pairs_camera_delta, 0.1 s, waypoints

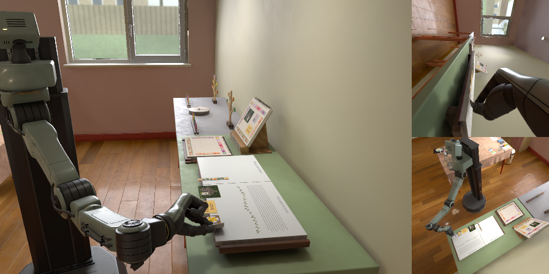R 7 242 828, 81 38 45, -14 -62 77, 0, tips 21 45 149, 23 59 150, 8 54 76, -14 52 67. Base. Camera 559, 1 -94 -34

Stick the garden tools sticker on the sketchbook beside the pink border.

position x=+1 y=-19 z=+12 rotation rx=+0.3 ry=-0.1 rz=-0.1 thumb thumb_x=-1 thumb_y=+13 thumb_z=-4 index index_x=+2 index_y=-9 index_z=-4 middle middle_x=+0 middle_y=+0 middle_z=+0 ring ring_x=+0 ring_y=+0 ring_z=+0 | base forward=+0 left=+0 turn_left=+0.0
